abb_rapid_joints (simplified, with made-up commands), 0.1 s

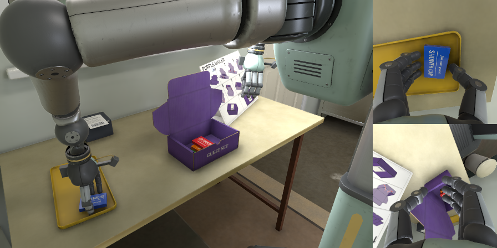R joints 106 41 -112 133 -64 1 30, 384 -120 205, 0 18 -98, -86 51 9, 30, tips 0 -25 145, 23 23 147, 0 23 146, -23 23 147. L joints 83 76 -119 92 -53 -3 83, 413 521 22, 2 -1 -100, -92 38 -2, 58, tips 0 39 145, 23 -36 147, 0 -36 147, -23 -37 147. Torso joints 770. Base. Camera -186 631 544, 70 -55 -46, -62 -78 -2
T_ROB_R: MoveAbsJ [105.7,41.5,-111.9,132.6,-63.6,1.0,30.4], v10, fine, tool0;
T_ROB_R: g_MoveTo 29.5;
T_ROB_R: Set_thumb [0.0,-24.6,145.1];
T_ROB_R: Set_index [23.0,22.8,146.7];
T_ROB_R: Set_middle [0.0,22.7,146.4];
T_ROB_R: Set_ring [-23.0,22.8,146.6];
T_ROB_L: MoveAbsJ [83.4,75.9,-119.1,92.0,-53.0,-2.7,83.1], v10, fine, tool0;
T_ROB_L: g_MoveTo 57.9;
T_ROB_L: Set_thumb [0.0,39.1,144.5];
T_ROB_L: Set_index [23.0,-36.5,146.7];
T_ROB_L: Set_middle [0.0,-36.5,146.8];
T_ROB_L: Set_ring [-23.0,-36.6,146.7];
Set_torso [770.4];
Set_base [0.0,0.0,0.0];

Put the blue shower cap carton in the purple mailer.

T_ROB_R: MoveAbsJ [105.6,41.3,-111.9,132.3,-63.6,1.1,30.3], v20, fine, tool0;
T_ROB_R: g_MoveTo 29.7;
T_ROB_R: Set_thumb [0.0,-24.4,145.0];
T_ROB_R: Set_index [23.0,22.6,146.6];
T_ROB_R: Set_middle [0.0,22.8,146.3];
T_ROB_R: Set_ring [-23.0,22.5,146.5];
T_ROB_L: MoveAbsJ [82.7,75.6,-119.3,91.4,-51.9,-2.4,82.9], v30, fine, tool0;
T_ROB_L: g_MoveTo 56.1;
T_ROB_L: Set_thumb [0.0,37.0,145.1];
T_ROB_L: Set_index [23.0,-34.6,146.7];
T_ROB_L: Set_middle [0.0,-34.6,146.7];
T_ROB_L: Set_ring [-23.0,-34.7,146.7];
